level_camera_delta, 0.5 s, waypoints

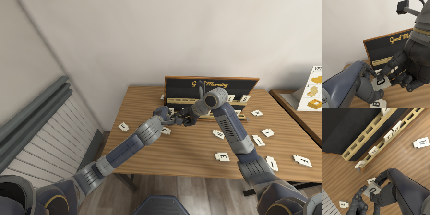R 74 473 378, -86 50 8, 50 82 29, 25, tips 16 29 125, 21 69 126, 4 69 126, -10 40 66, -21 39 60. L 48 480 379, 43 85 30, 8 29 -95, 24, tips 15 -19 124, 15 -72 126, 7 -45 63, -10 -43 56, -22 -41 51. Base. Camera 1418, 0 72 69, 100 0 0

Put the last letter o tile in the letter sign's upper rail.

R500500500500500500475t503527493i501497499m500499500l500500499 L500500500500500500485t500492499i501508499m500500501r500500500l500500500 B500500500
